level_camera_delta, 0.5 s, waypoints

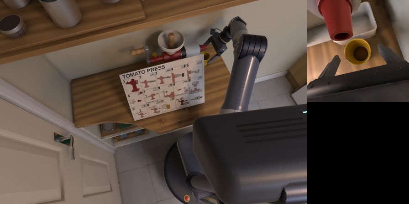R 259 892 700, -55 82 -15, -25 0 97, 100. Base. Camera 974, -6 91 40, 100 7 0

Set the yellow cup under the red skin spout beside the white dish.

R537438509500500500500 B500500500
